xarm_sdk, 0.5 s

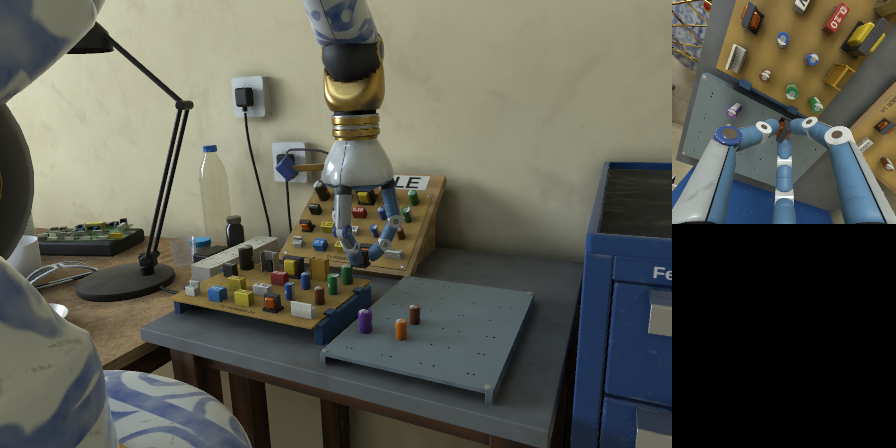R 557 49 77, 0 0 -100, 100 1 0, 14, tips 0 -15 146, 13 8 146, -13 8 146. Base. Camera -13 -245 277, 84 49 -24, 49 -87 -5
arm.set_servo_cartesian([557.0, 49.3, 76.7, 179.8, 0.0, 90.7])
arm.set_gripper_position(86)
arm.move_thumb(0.0, -14.6, 146.1)
arm.move_index(13.2, 8.2, 145.9)
arm.move_middle(-13.0, 8.3, 146.1)
base.move(0.0, 0.0, 0.0)

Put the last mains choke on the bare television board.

arm.set_servo_cartesian([526.1, 186.9, 76.4, 179.9, -0.4, 90.7])
arm.set_gripper_position(0)
arm.move_thumb(0.0, -7.6, 143.2)
arm.move_index(4.2, 2.2, 141.0)
arm.move_middle(-4.0, 1.3, 141.1)
base.move(0.1, 0.0, 0.0)
